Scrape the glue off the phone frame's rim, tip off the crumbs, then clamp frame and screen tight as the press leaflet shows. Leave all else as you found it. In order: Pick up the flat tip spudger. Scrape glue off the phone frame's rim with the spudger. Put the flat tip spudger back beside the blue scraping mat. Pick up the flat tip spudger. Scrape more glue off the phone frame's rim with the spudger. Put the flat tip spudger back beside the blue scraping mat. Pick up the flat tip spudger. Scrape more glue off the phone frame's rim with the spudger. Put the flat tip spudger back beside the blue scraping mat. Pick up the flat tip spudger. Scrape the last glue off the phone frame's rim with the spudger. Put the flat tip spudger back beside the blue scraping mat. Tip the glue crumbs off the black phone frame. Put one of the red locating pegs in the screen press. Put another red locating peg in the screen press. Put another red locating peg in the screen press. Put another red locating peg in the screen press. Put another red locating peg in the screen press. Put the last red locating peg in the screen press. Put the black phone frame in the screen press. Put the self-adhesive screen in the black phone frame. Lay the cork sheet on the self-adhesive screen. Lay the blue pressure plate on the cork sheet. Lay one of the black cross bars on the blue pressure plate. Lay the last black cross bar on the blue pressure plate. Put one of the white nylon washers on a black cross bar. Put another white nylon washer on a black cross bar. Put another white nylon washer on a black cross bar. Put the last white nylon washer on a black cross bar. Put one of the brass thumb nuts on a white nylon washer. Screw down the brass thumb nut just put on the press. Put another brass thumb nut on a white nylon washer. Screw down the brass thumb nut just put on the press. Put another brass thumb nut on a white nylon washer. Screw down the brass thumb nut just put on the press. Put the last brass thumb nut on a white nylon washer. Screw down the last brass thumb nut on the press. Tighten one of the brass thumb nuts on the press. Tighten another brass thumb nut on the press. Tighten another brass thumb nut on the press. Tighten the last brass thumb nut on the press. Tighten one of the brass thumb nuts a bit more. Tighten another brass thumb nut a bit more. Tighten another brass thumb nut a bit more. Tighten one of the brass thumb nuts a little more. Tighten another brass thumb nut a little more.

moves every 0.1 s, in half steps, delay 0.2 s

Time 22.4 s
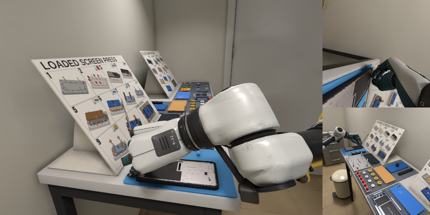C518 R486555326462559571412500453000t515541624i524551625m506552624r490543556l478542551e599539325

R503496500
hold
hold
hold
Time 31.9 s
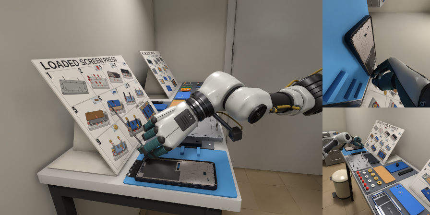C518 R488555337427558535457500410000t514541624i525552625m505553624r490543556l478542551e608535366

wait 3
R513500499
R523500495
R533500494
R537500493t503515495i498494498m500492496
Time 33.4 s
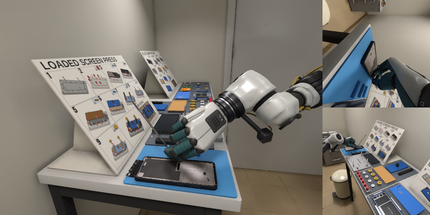C518 R504555333427558535457500410000t515541625i524552625m506553624r490543556l478542551e617535376

R524498494
hold
hold
hold
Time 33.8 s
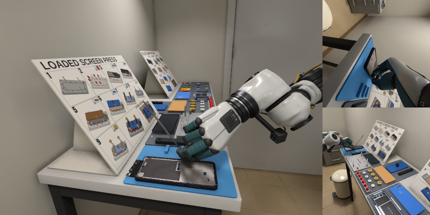C518 R510555332427559535457500410000t515541625i524552625m506553624r490543556l478542551e621533381

hold
R503498500
hold
hold
R513498496
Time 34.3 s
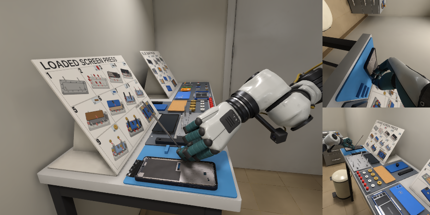C518 R510555332427559535457500410000t515541625i524552625m506553624r490543556l478542551e621533381

R527498494
R534498493500502500500
R534498493
R531498493
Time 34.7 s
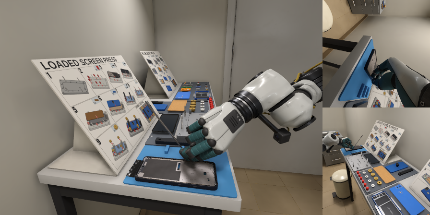C518 R512555332427559535457500410000t515541625i524552625m506553624r490543556l478542551e622532382

R531498493501502499500
R531498493501512499500
R529498493500524500500
R523500492500530500500
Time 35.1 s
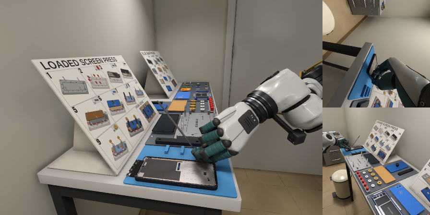C518 R519555330427559536456500410000t515541625i524552625m506553624r490543556l478542551e625532385

R517500492500532500500
R512500492501534499500
R507500490501536499500
R503500489501536499500
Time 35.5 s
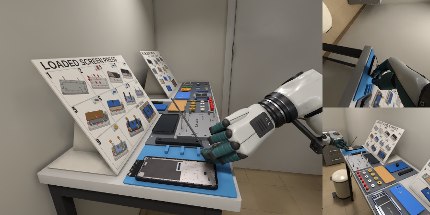C518 R524555329435559548440499420000t515541625i524553626m506553624r490543556l478542551e629544372

R502500487500534500500
R499500484500534500500
R495498480500532500500
R493498471501522499500
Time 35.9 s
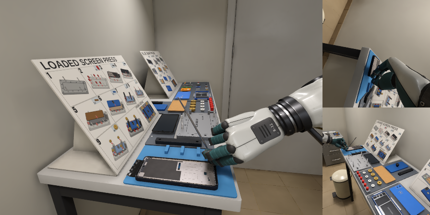C518 R525555328449559563422500438000t515541625i524552625m506553624r490543556l478542551e630554351

R493498466501512501500
R493498463501506501500
R493496463500506500500
R493496463
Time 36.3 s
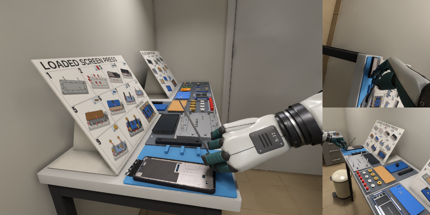C518 R524555323461559571413500451000t514541625i524551625m506553625r490543556l478542551e627556334

R493498466500504500500
R496498472
R497498476
R498498480t503515494m499491495
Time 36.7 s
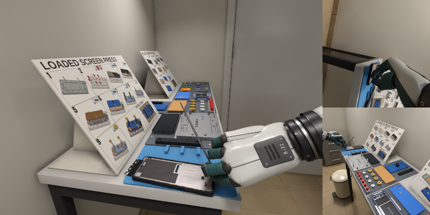C518 R522555316463559572411500454000t514541625i524551625m506553625r490543556l478542551e626555324

R498496483
R497490494
R498482504
R498482507
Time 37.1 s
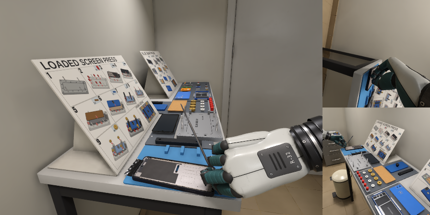C518 R521555312463559572411500455000t515541625i524552625m505552624r490543556l478542551e625555319

hold
hold
hold
R481488509501502501500
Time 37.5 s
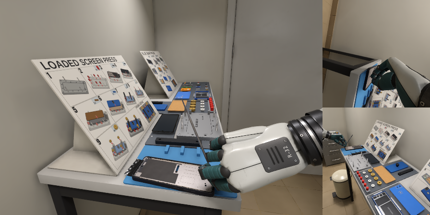C518 R520553313463559572411500454000t515541624i524552625m505552624r490543556l478542551e624554320

R457480518501506501500
R432482530501508501500
R421490538500510500500
R419492550500512500500
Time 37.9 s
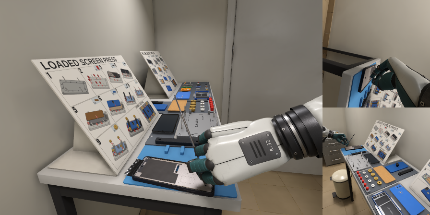C518 R514551315465558573410500457000t515541624i524552625m505552624r490543556l478542551e619552321

R424490556500514500500
R434492561499514501500
R442494558499512501500
R457502545499508501500
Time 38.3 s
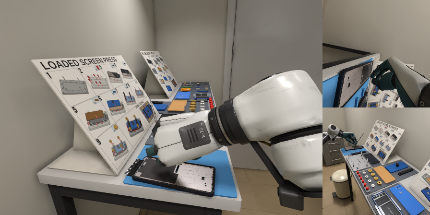C518 R497551326473558576406501466000t515541624i524552625m505552624r490543556l478542551e605544324

R472510526
R487508512
R496502504
R501498501
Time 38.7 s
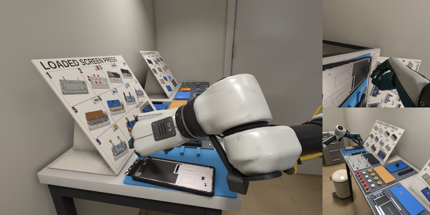C518 R489552335476559577404500471000t515541624i524552625m505552624r490543556l478542551e598538326

hold
R503496500500502500500
hold
hold
hold
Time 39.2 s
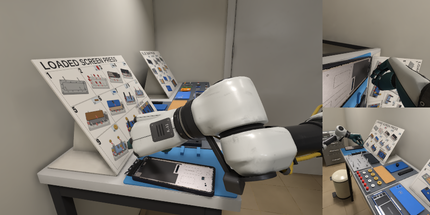C518 R488553335477559577404500471000t515541624i524552625m505552624r490543556l478542551e597537326

hold
hold
Ri497493497m500492496
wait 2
R530494489501496501500
R558492477501490501500
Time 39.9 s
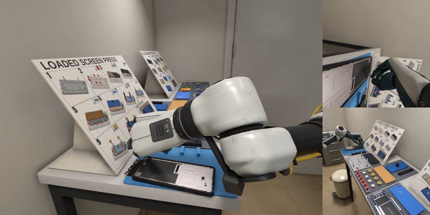C518 R488553335477559577404500471000t515541624i523552625m505552624r490543556l478542551e597537326

R572492475500480500500
R570492479500470500500
R567494482500464500500
R566496480500462500500
